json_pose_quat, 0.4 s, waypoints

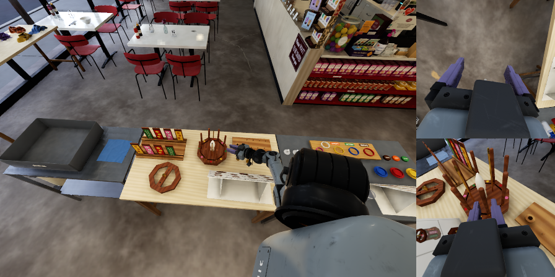R 278 -620 166, 88 -19 -44, -22 -98 0, 25. L 277 169 319, 18 0 -98, 0 -100 0, 94. Base. Head -66 55. Camera 190 -66 1050, 24 -52 -82, -91 -41 0
{"right": {"position": [0.278, -0.620, 0.166], "rotation": [0.057, 0.845, -0.092, 0.524], "gripper": 0.025}, "left": {"position": [0.277, 0.169, 0.319], "rotation": [0.001, -0.996, -0.001, -0.092], "gripper": 0.094}, "base": [0.000, 0.000, 0.000], "head": [-1.149, 0.958]}

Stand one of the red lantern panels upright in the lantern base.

{"right": {"position": [0.265, -0.632, 0.195], "rotation": [0.080, 0.910, -0.204, 0.351]}, "left": {"position": [0.277, 0.168, 0.319]}}
